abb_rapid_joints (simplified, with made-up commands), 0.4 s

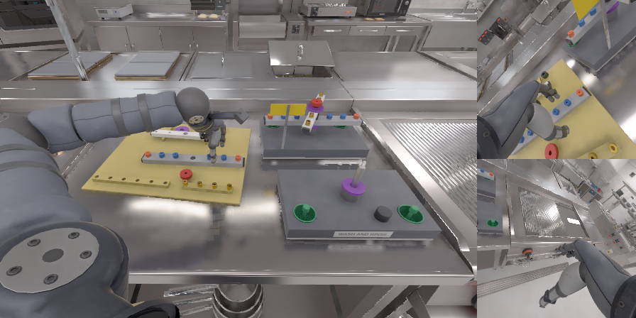R joints 126 68 -81 108 -88 98 -140, 458 -329 350, 0 0 -100, 100 0 0, 96, tips 15 -12 123, 21 106 124, 4 106 125, -13 107 122, -28 104 102. L joints 70 88 -70 117 56 -74 65, 480 465 80, 0 0 -100, -85 -53 0, 61, tips 15 -8 124, 24 -85 126, 6 -85 126, -10 -40 66, -21 -39 59. Torso joints 675. Base. Head 41 39. Camera 114 57 497, 58 51 -64, 66 -75 0
T_ROB_R: MoveAbsJ [126.3,68.3,-81.0,107.9,-87.6,98.0,-140.3], v10, fine, tool0;
T_ROB_R: g_MoveTo 96.0;
T_ROB_R: Set_thumb [14.9,-12.0,123.1];
T_ROB_R: Set_index [21.1,105.6,124.2];
T_ROB_R: Set_middle [3.9,106.3,125.3];
T_ROB_R: Set_ring [-12.6,106.7,121.6];
T_ROB_R: Set_little [-28.1,104.4,102.2];
T_ROB_L: MoveAbsJ [70.4,87.7,-69.8,116.7,56.2,-73.8,65.4], v10, fine, tool0;
T_ROB_L: g_MoveTo 61.5;
T_ROB_L: Set_thumb [15.2,-8.5,124.3];
T_ROB_L: Set_index [23.8,-84.7,125.7];
T_ROB_L: Set_middle [6.2,-85.1,125.5];
T_ROB_L: Set_ring [-9.6,-40.1,65.7];
T_ROB_L: Set_little [-21.1,-39.1,59.3];
Set_torso [674.6];
Set_base [0.0,0.0,0.0];
Set_head [41.4,39.5];

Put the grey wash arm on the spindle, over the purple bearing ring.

T_ROB_R: MoveAbsJ [126.2,68.3,-81.0,107.8,-87.7,98.0,-140.3], v10, fine, tool0;
T_ROB_L: MoveAbsJ [66.0,95.5,-72.1,111.4,57.1,-63.6,63.0], v300, fine, tool0;
T_ROB_L: g_MoveTo 61.6;
T_ROB_L: Set_index [23.7,-84.9,125.7];
T_ROB_L: Set_middle [6.2,-85.3,125.6];
T_ROB_L: Set_ring [-9.6,-40.2,65.7];
T_ROB_L: Set_little [-20.9,-39.1,59.4];
